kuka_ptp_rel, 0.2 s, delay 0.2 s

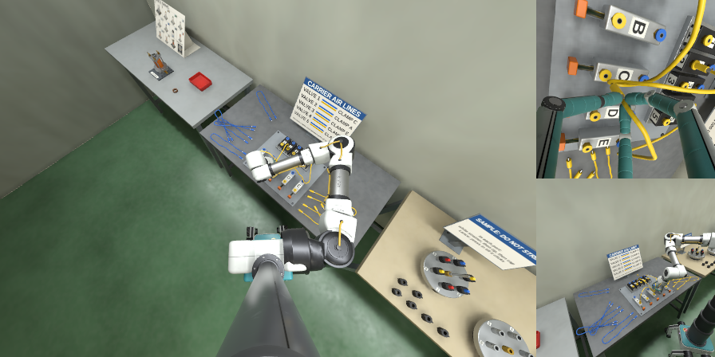R joints 86 21 -111 121 65 -98 163, 487 -70 135, 26 -37 -89, 45 -77 45, 3, tips 0 -11 199, 5 2 201, -6 3 201. Torso joints 505. Base. Head -2 69. Camera 32 -9 1144, 36 -1 -93, -4 -100 0

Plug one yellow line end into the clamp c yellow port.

PTP_REL {A1 -0.64, A2 -0.25, A3 -0.30, A4 -0.82, A5 -0.36, A6 0.27, A7 -0.19}
GRIP(1.3)
